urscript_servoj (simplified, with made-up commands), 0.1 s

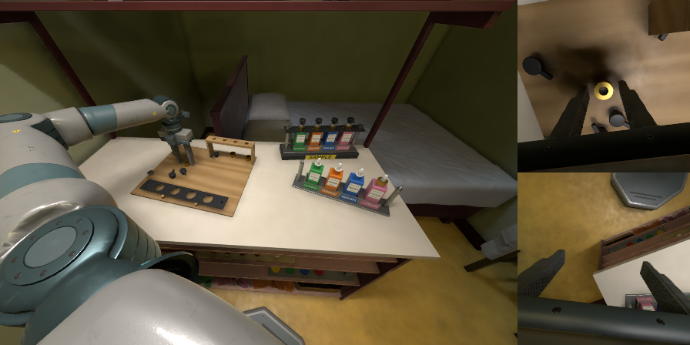R joints 117 58 -92 127 -65 98 -109, 439 -282 258, 0 0 -100, 0 100 0, 128. L joints 92 90 -100 95 -91 82 26, 441 671 29, 0 0 -100, 35 -94 0, 50. Torso joints 685. Base. Head 34 44. Camera 122 47 554, 59 40 -70, 56 -83 0
right: servoj([2.0469, 1.0121, -1.5996, 2.2148, -1.1417, 1.7149, -1.9106])
right: rq_move(0)
left: servoj([1.6069, 1.5695, -1.7441, 1.6599, -1.5822, 1.4329, 0.4468])
left: rq_move(155)
set_torso([0.685])
set_base([0.000, 0.000, 0.0000])
set_head([0.5938, 0.7691])

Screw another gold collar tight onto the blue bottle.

left: servoj([1.5969, 1.5685, -1.7492, 1.6581, -1.5840, 1.4158, 0.4464])
set_base([0.000, 0.000, -0.0003])
